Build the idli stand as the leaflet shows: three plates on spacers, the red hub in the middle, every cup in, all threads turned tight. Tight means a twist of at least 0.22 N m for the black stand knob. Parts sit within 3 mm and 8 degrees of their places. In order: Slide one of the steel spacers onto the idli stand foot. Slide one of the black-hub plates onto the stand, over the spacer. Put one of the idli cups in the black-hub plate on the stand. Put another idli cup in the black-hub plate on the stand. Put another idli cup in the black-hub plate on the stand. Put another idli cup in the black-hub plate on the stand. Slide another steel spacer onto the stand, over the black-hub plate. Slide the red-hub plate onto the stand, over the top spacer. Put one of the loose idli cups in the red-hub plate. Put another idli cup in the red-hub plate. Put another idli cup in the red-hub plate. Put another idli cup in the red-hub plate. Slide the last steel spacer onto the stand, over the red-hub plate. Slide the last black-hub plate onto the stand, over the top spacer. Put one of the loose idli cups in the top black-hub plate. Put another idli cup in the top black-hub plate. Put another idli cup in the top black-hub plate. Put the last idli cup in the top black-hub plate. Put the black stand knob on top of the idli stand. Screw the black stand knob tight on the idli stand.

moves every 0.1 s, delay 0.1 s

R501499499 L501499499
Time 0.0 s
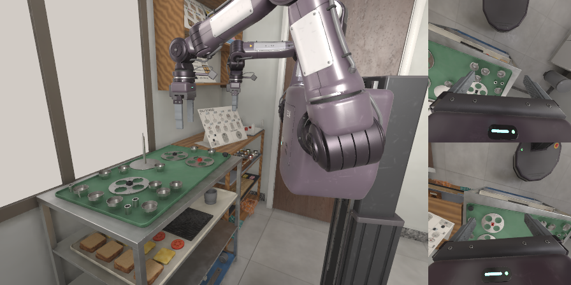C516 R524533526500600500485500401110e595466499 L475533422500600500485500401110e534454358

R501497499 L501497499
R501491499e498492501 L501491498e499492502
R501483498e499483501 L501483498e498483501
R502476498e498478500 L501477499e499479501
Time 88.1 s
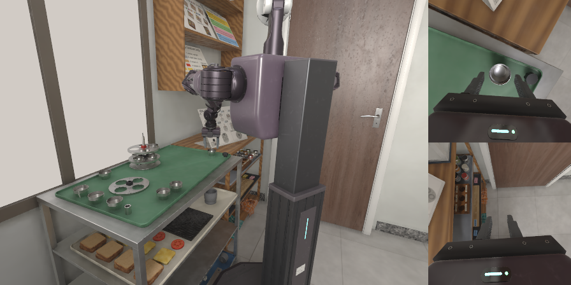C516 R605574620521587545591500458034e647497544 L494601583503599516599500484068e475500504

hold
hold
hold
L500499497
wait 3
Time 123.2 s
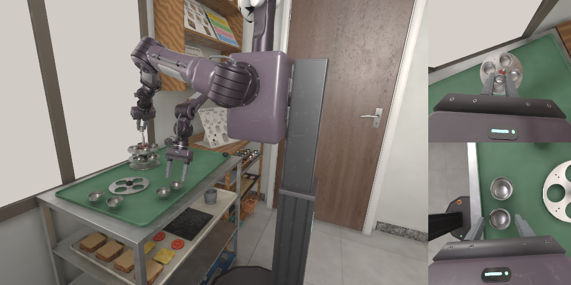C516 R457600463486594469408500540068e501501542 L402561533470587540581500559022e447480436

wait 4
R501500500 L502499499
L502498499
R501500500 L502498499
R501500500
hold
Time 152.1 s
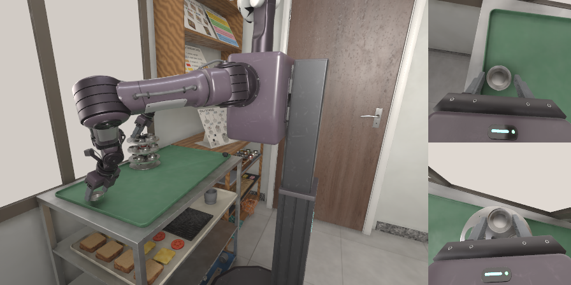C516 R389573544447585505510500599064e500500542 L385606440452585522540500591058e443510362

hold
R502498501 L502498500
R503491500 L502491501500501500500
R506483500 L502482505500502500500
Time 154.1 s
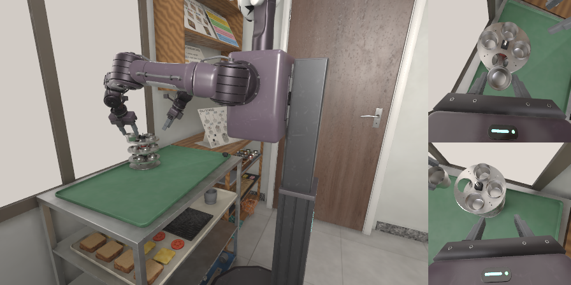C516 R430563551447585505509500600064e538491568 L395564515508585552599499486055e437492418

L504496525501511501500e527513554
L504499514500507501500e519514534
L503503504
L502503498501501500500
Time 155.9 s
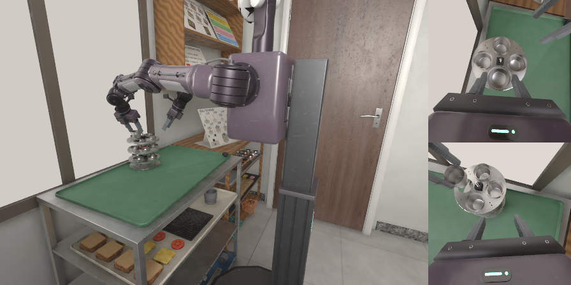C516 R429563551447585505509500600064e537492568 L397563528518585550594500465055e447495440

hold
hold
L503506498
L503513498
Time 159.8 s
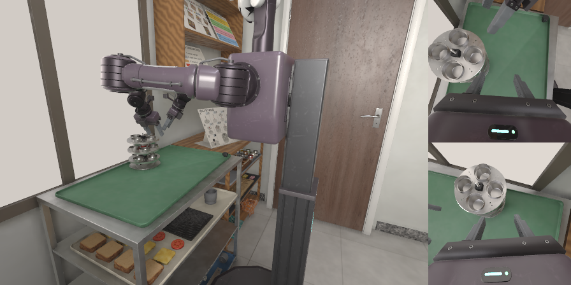C516 R429563551447585505509500600064e537492568 L426563513519585549593500464064e434495406

B500487466
B500481451
L504499504 B500477442
B500476440
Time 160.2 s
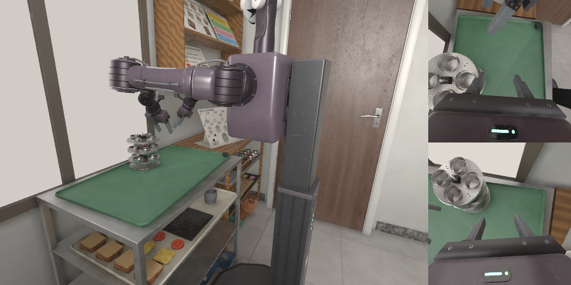C516 R446563569448585511521500598064e552492573 L438563532525585547589500454064e434495421

B500479446
B500484459
B500491477
B501496489
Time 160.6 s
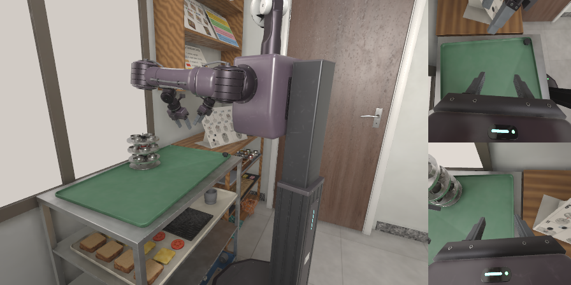C516 R471563592450585518535501594064e578492579 L458563556531585542581500441064e437495448

B502495484
B504489467
B506482451
B508478442
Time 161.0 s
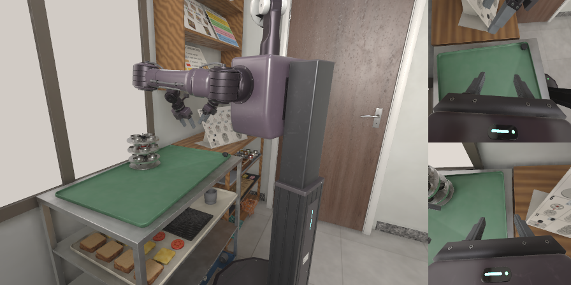C516 R478563596452585522540499592064e587492580 L463563561534584542578500437064e438495459

B508477440
B507480445
B505485458
B503491475
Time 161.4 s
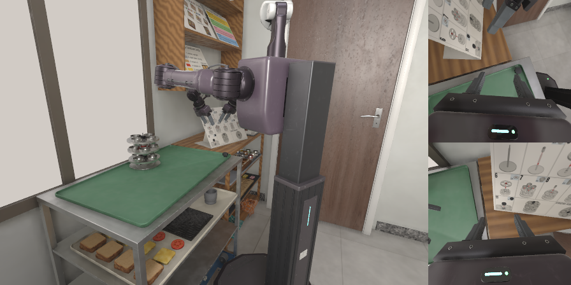C516 R515564621456585530557501582064e614492582 L494563590540585533564500423064e446495489

hold
hold
hold
R501500500500501500500
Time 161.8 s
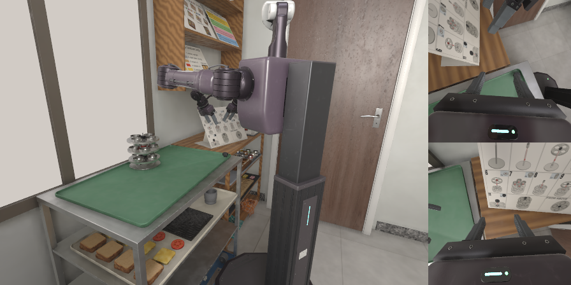C516 R519563622457585531559500581064e620492582 L496563591542585533562500422064e448495496

hold
hold
hold
R500499498
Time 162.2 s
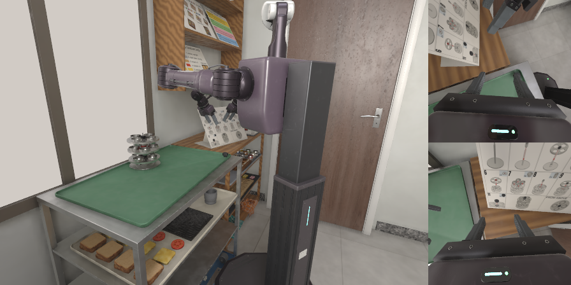C516 R519563623457585531560500580064e620492582 L497563592542585533562500422064e449495496

hold
hold
L504506495
L509515489499499501500
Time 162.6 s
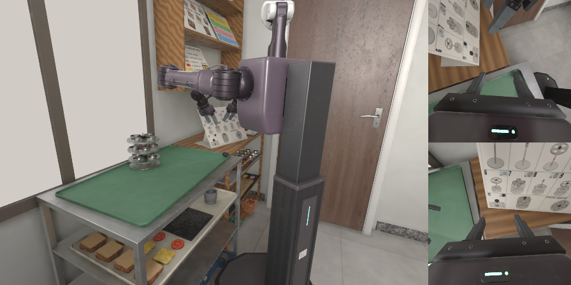C516 R519563623457585532560500580064e621492582 L497563592542585533562500422064e449495496

L515527482497495504500
L519537477494492507484
L522544473490488510500
L524545473487485512500
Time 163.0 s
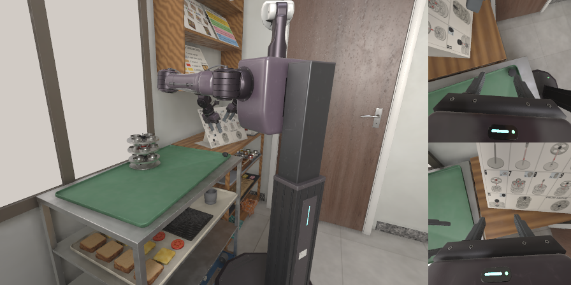C516 R519563622457585532560500580064e620492582 L504577583532590530569500427064e448499496

L524544475485484512500
L523539480484484512500
L516527492484484510500
L511516503486486508500e548500535
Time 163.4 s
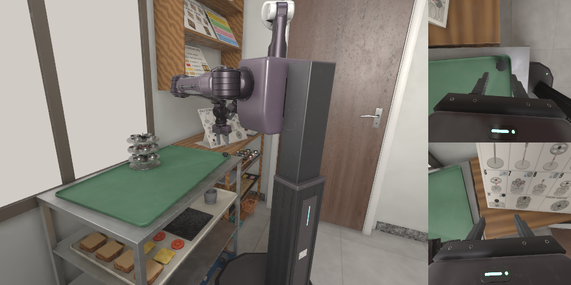C516 R519563623457585532560500580064e620492582 L512594575511598516583500444048e460505508

L506510506490490506500e541496526
L502508505494493504500e530500517
L499507502
L499504500499499500500
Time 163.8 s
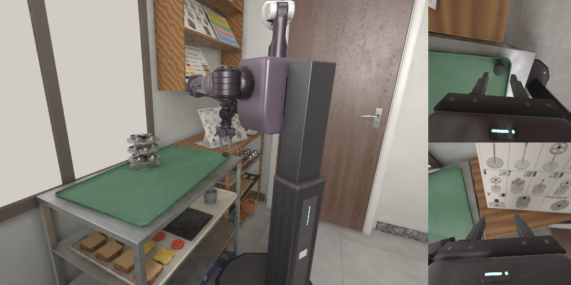C516 R519563623457585531560500580064e620492582 L516601577500600500591500459048e477505519

hold
L501500498
hold
hold
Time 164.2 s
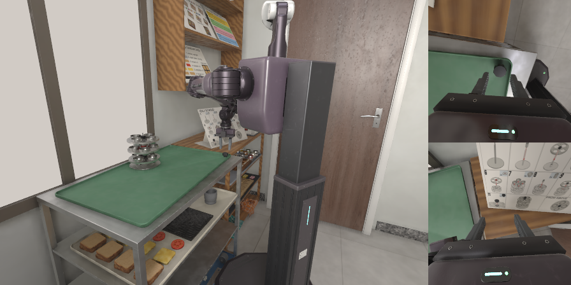C516 R519563623457585532560500580064e620492582 L516602577500600500591500460048e478506519

hold
L499499499
L499500499
L500505499
L501510500
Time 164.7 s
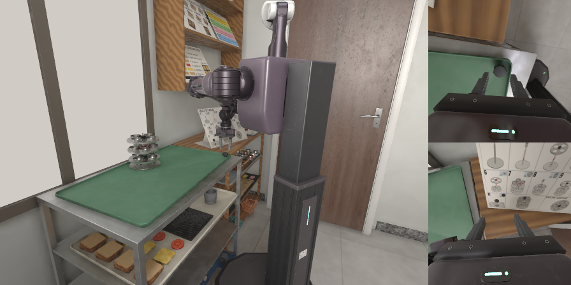C516 R519563623457585532560500580064e620492582 L516602577500600500591500460048e478506519

L501514500
L500515498
L499511498
L500507498501500500476
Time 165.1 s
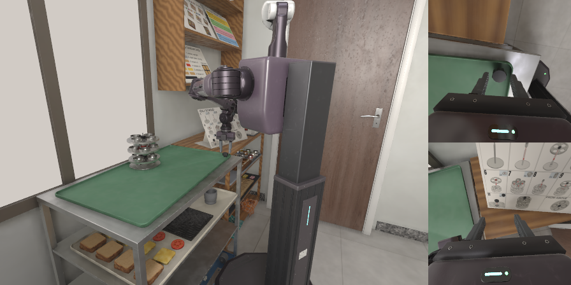C516 R519563623457585531560500580064e620492582 L516608578500600500591500459048e480509520

hold
hold
hold
hold
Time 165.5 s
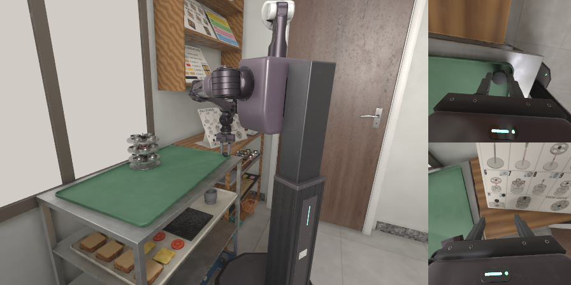C516 R519563623457585532560500580064e620492582 L516610578500600500591500459034e480510520

hold
L499498499
L498490498500499500500
L494481496500496500500
L483474492500488500500e483484493
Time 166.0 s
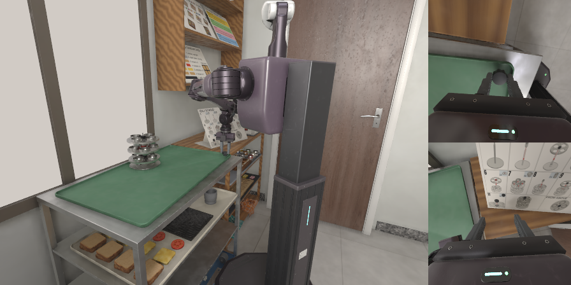C516 R519563623457585531560500580064e620492582 L516608578500600500592500460033e480509519

L471470488500479500500e475478488
Re496501501 L463473485500473499500e472475484
L459478483500470499500e472481480
L458481482499469500500e476482481
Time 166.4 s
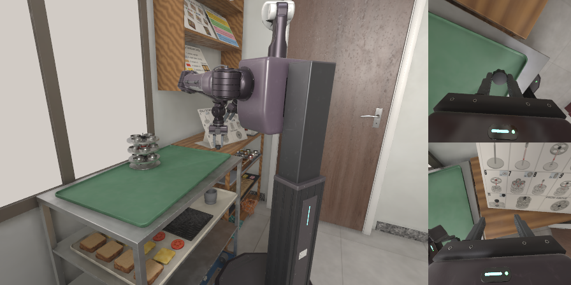C516 R519563623457585531560500580064e620492582 L505596574500600501599500488033e468500514

L459482483499469500500e478483480
L458482484500469500500e479483478
L458482483500468500500e479489477
L459482483500469500500e480493476
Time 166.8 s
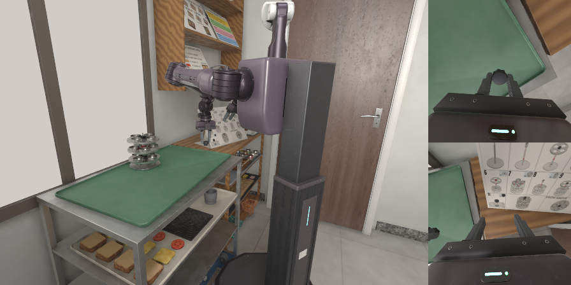C516 R519563623457585531560500580064e621493582 L483588567500600501591500541033e457492504

L458483483500469500500e484491478
L458483483499469500500e487488479
L458483483499469500500e489489480
L458483483500469500500e491487480
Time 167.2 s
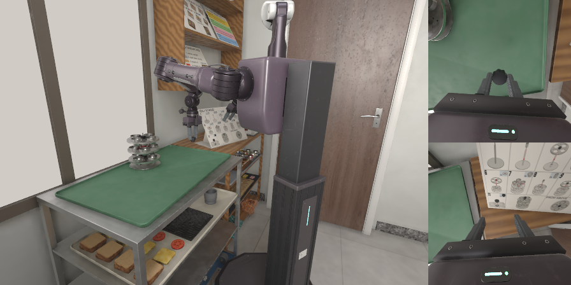C516 R519563623457585531560500580064e621492582 L465580560500600500562500578033e448487493

L458483483500469500500e492490481
L458482484500469500500e493495484
L457483483500469500500e495492485
L456483482500469501500e497491488
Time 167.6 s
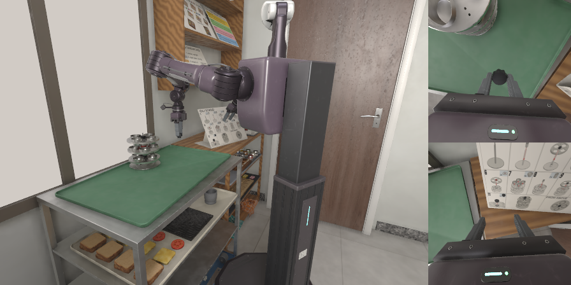C516 R519563623457585532560500580064e621492582 L448574555501600500524499597033e443483483

L455483482500470501500
L452483481500473500500
L450484481499478500500
L452485482499485500500
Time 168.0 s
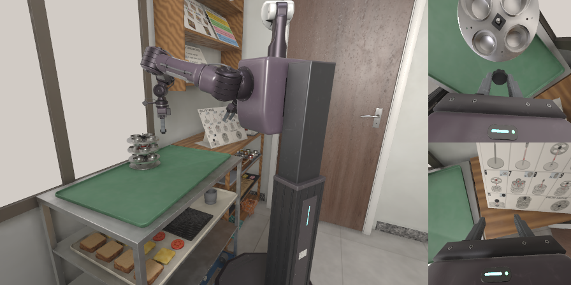C516 R519563622457585532560500580064e621492582 L424566547500600501475500597033e440480476

L458487484500492500500
L470491488500496501500
L482494492
L491496495
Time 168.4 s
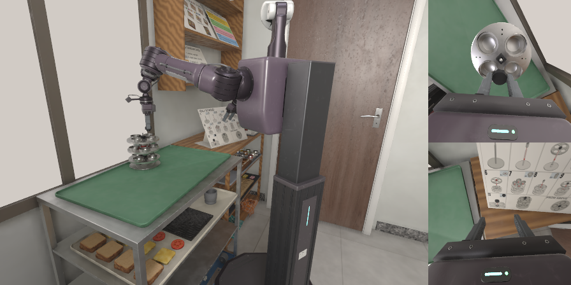C516 R519563622457585532560500580064e621492582 L408561541501600500464500593033e440480475

L496497497
hold
hold
hold
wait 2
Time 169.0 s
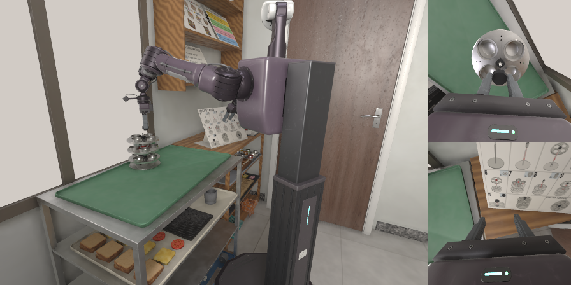C516 R519563622457585532560500580064e621492582 L405560541500600500464500593033e441480476

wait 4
L502499499
hold
hold
L496501496
L491502494
L491506495
L495510497
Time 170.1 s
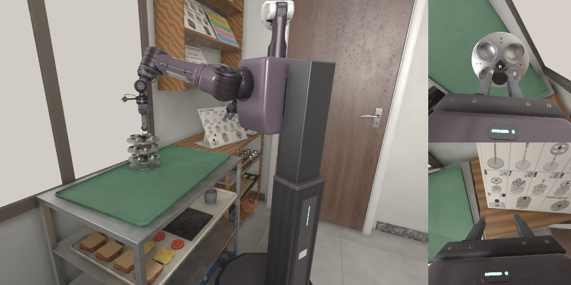C516 R519563622457585532560500580064e621492582 L403561540500600500464500593033e440481476

L498511498
L500509498
L501511498
L501513498
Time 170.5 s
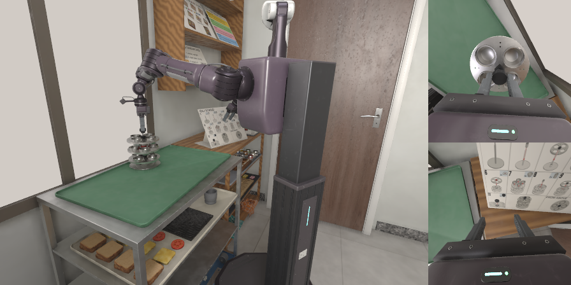C516 R519563622457585532560500580064e620492582 L402564540500600500464500593033e440482477

L500513498
hold
hold
hold
